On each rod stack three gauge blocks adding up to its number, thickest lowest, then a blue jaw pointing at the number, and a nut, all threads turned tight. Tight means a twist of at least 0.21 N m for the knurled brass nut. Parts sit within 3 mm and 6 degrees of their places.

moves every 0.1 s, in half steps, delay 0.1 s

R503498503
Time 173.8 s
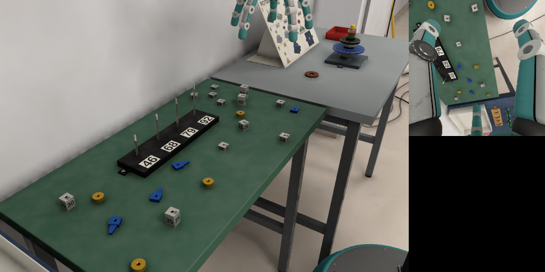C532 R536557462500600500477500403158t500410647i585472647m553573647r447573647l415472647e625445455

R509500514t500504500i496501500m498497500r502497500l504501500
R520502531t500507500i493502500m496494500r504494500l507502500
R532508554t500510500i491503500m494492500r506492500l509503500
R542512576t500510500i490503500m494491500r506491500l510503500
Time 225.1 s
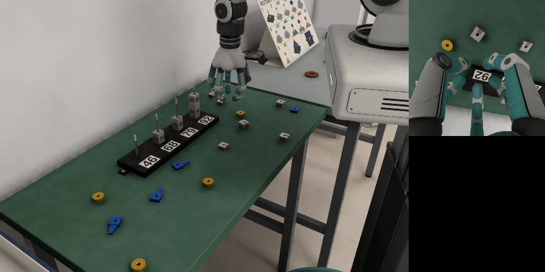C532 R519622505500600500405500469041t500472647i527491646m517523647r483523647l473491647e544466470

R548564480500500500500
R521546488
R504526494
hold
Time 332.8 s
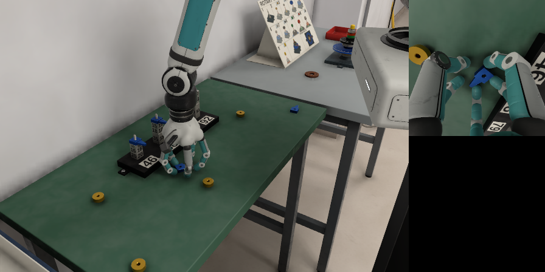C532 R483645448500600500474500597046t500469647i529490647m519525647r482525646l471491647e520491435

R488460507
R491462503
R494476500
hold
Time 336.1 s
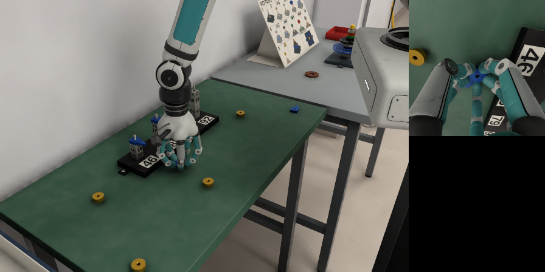C532 R480640449500600500483500599022t500483646i517494646m510515646r488517646l481494646e521489435

R494404532500538500500
R494406549499554498500
R490422574499568498500
R488444596501578497500
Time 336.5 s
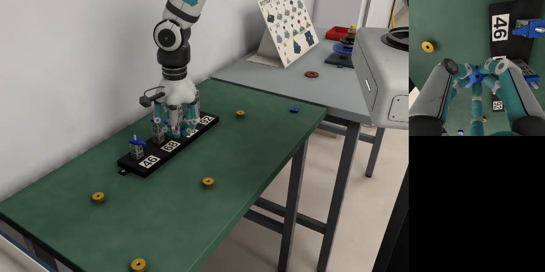C532 R480619458499600499515501599022t500483646i517494646m510515646r488517646l481494646e531475436

R488460608501580497500
R489470610499574498500
R488480608500562500500
R490490601502550499500
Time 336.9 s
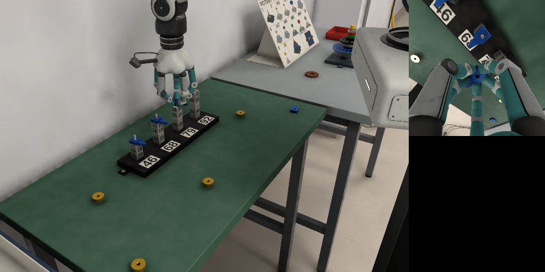C532 R478610481500600499566501575022t500483646i517494646m510515646r488517646l481494646e536473446

R492504573502530499500
R493518541502512499500
R495516515
hold
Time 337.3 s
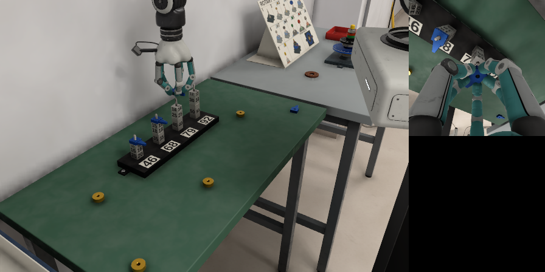C532 R477611495500600499580500560022t500483646i517494646m510515646r488517646l481494646e536478453

Rm489480486l522509486
hold
hold
hold
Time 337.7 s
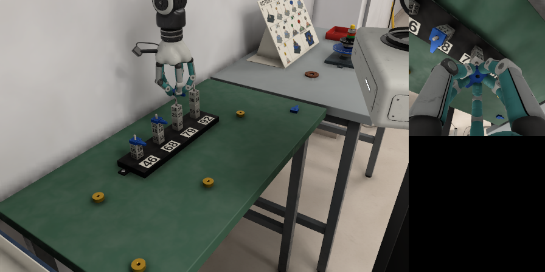C532 R477611495500600500579500561022t500483646i517494646m511515646r489517646l481494646e536478454

R497512497500496500500
R498518494500492500500
R500520494
R499518496499496498500
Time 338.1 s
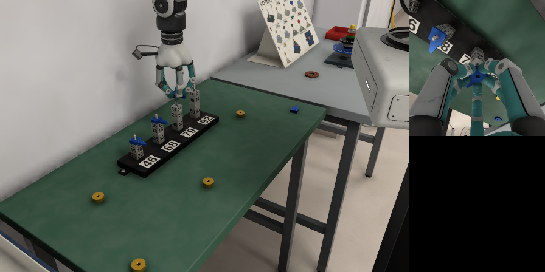C532 R477613495500600500577500563022t500483646i517494646m511515646r489517646l481494646e535479454

R497516499
R497514499
hold
hold
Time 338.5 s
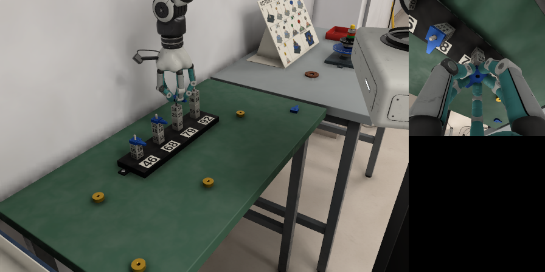C532 R477616495500600500577500564022t500483646i517494646m511515646r489517646l481494646e534481455

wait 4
R497502499i478508486r511480487
hold
hold
hold
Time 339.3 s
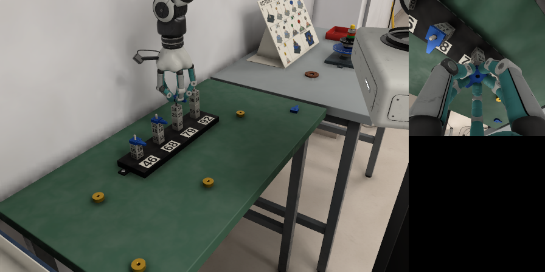C532 R477616495500600500577500564022t500483646i517494646m511515646r488517646l481494646e534481455

R497516499
R497530499
R497530499
R497520497
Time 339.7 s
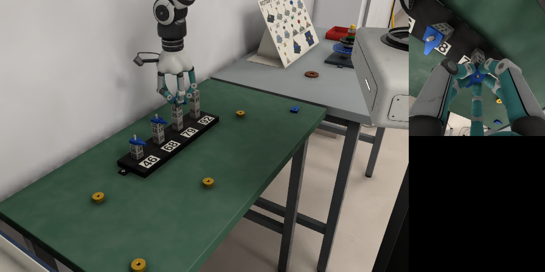C532 R477619495500600500577500564022t500483646i517494646m511515646r488517646l481494646e533483455

R497510497
hold
hold
Rt500508496i488504494m494490494r506490495l512505494
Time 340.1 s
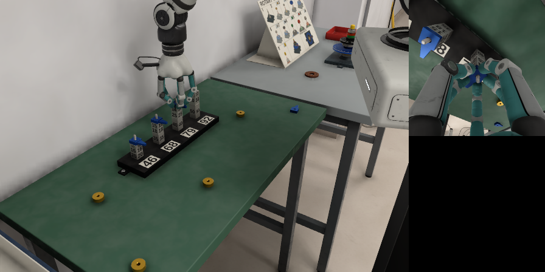C532 R477621495500600500577500564022t500483646i517494646m511515646r488517646l481494646e533484456

Rt500501500i499500500m500499500r500499500l501500500
Rt500499500i501500500m500501500r500501500l499500500
R497506499500498500500r499500500
Rt500499499i500500499m500500499r499500499l499500499
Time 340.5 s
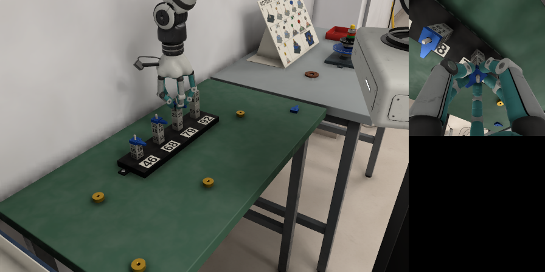C532 R477621495500600500576500564025t500481647i519494647m512517647r488519646l480493647e533484456

R497502499i501500499m501500499r499500499
R497484499t500495500i504498500m503503500r497503500l496499500
R502464499t500489500i509497500m506507500r494507500l491498500
R528448507500496500500t500489500i510497500m507508500r494508500l491497500
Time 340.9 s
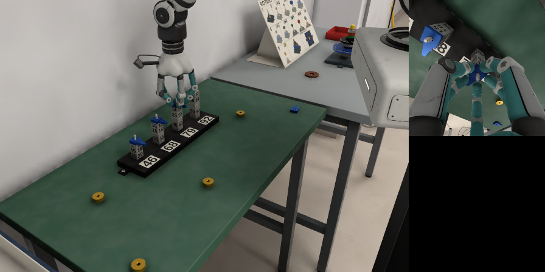C532 R477618495500600500576500565030t500478646i521493646m513518646r486520646l478492646e533483455

R560448519500492500500t500493500i507498500m505506500r496505500l494498500
R589468529500480500500m502503501r499501501
R608496535499466498500
R614516538501450497500
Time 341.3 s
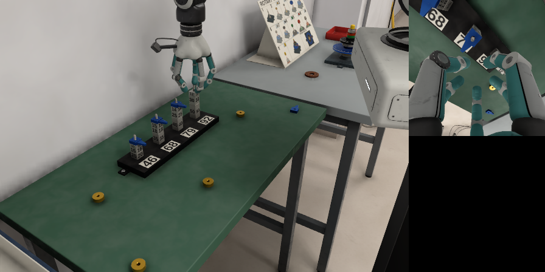C532 R493609500499600499568501573047t500469646i529490646m518525646r481526646l471490646e543472456

R614526538502440499500
R613532536502432499500
R615534535501424497500
R610534535501422497500
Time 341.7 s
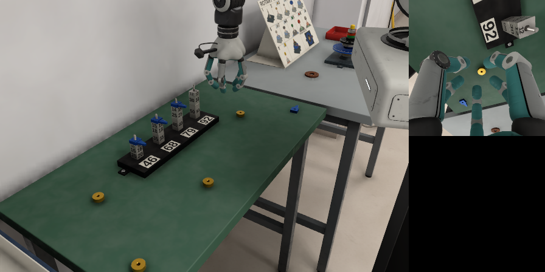C532 R518615509499600500528500596046t500469646i529490646m518525647r482525647l471490646e553468462

R608536533499422498500
R608538533499424498500
R610538535502426499500
R613540536502432499500
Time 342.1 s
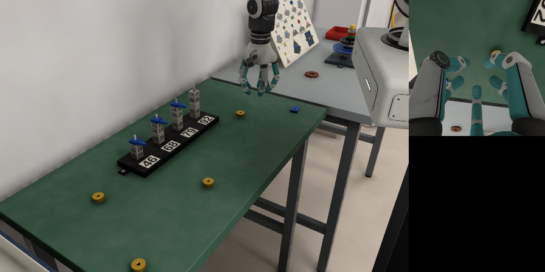C532 R542622517499600499471501596046t500469646i529490646m518525647r482525647l471490646e563469471

R611542537501440497500
R606548534501452497500
R596550531501464497500
R568548522501480497500
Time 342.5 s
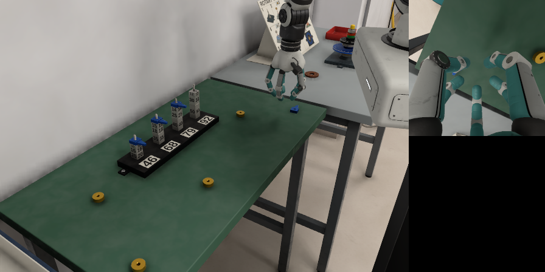C532 R566631525499600499435500576046t500469646i529490646m518525647r482525647l471490646e575474482

R536542511501492497500
R511526502
hold
hold
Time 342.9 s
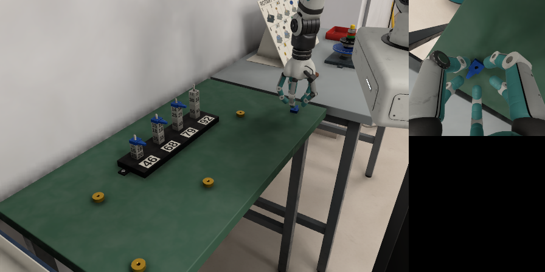C532 R574638528500600500431500572046t500469646i529490646m518525647r482525647l471490646e580480488

hold
hold
R497514499
R497526499
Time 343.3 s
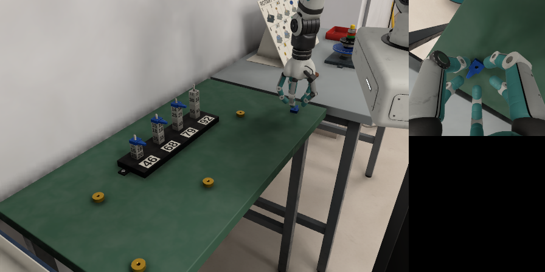C532 R574638528500600500431500572046t500469646i529490646m518525647r482525647l471490646e580480488

R497532499
R497534497
R497528497
R497518497
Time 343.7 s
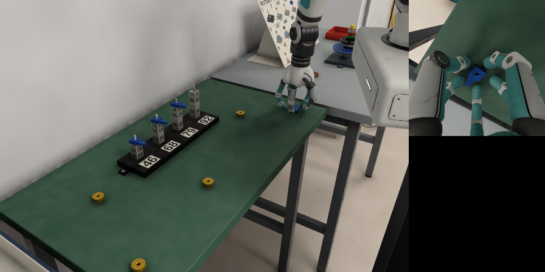C532 R574645528500600500431500572046t500469646i529490646m518525647r482525647l471490646e579485491

hold
hold
Ri499500500m499499500r501499500
R497506497t500504500i496501500m497497500r503496500l504501500
hold
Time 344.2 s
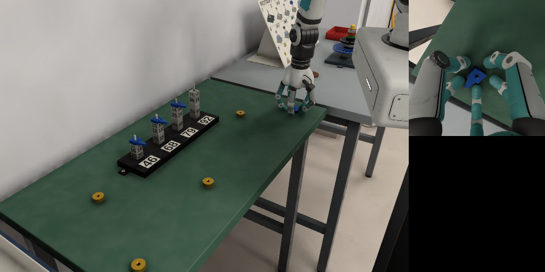C532 R574646528500600500431500572045t500469646i529490646m518524646r482524646l471490646e579486492

Rm497497500
Rt500504500i496501500m497497500r503496500l504502500
Rm497497500r503497500
Rt500504500i496501500m497497500r503497500l504502500
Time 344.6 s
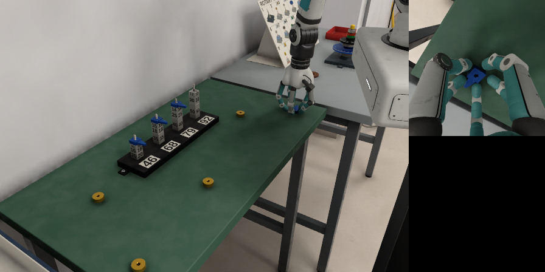C532 R574646529500600500431500572035t500474646i525492646m515521646r485520646l475492646e579486492

Rt500504500i496502500m497496500r503496500l504501500
Rt500504500i496502500l504501500
Rt500504500i496502500m497496500r503496500l504501500
Rt500504500i496501500m497496500r499501500l499500500
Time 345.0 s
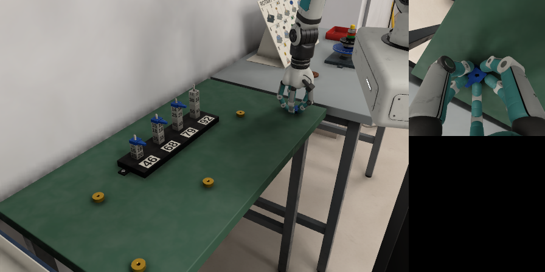C532 R574645529500600500431500572027t500479646i521493646m513517646r487518647l478492647e579486492

Rt500499500i500499500m497496500r499501500
Rt500501500i499500500m500499500r501499500l501501500
Rt500506497i491502496m495492495r507490495l511504495
Rt500513493i483506490m491486490r512483490l520507490
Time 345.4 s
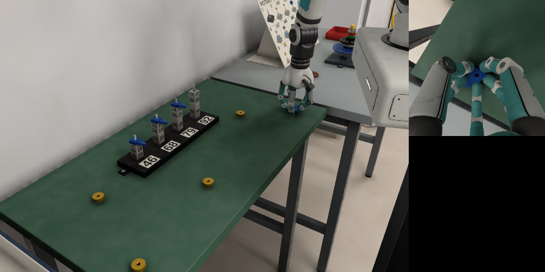C532 R574645529500600500431500572025t500479647i520493647m511515647r487518647l478492647e579486492

Rt500517490i477508485m487481485r515479485l524508485
R497504497r513480486l522508487
R496486495i478507486l521508487
R489466493500502500500m488482487l520508488
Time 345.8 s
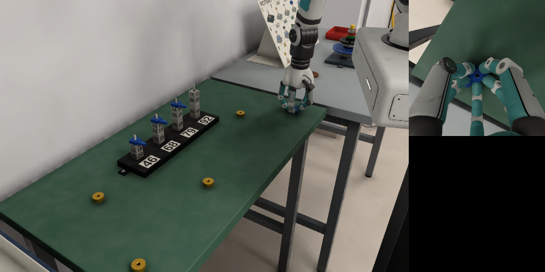C532 R574645528500600500431500572021t500481645i518494646m510514645r489516646l481493645e579486492

R461444491500508500500
R428434488499516498500
R403436484499532498500
R394442483500550500500
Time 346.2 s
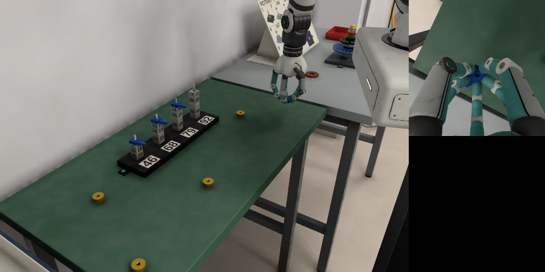C532 R564633526500600500438500578021t500481645i518494646m510514645r489516646l481493645e575478485

R389446482500566500500
R389450482500576500500
R391454482500580500500
R394458483498582501500
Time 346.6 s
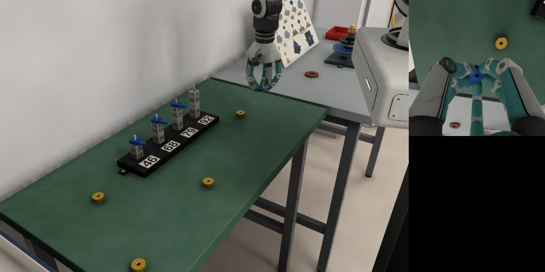C532 R541621523500600501483500599021t500481645i518494646m510514645r489516646l481493645e565471475

R394460483498584501500m489481487l520509488
R392462484500584500500
R387462481500580500500
R384466480500574500500
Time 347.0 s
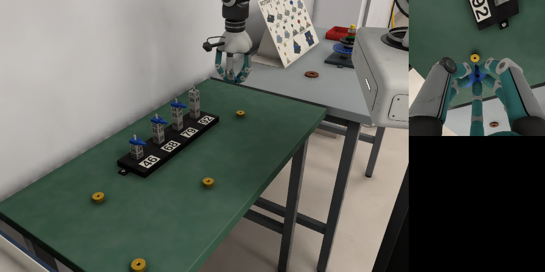C532 R518612519501600500544500590021t500481645i518494646m510514645r489516646l481493646e557470467

R385474482500562500500
R387484481501550502500
R412498485501532502500
R443512489500516500500
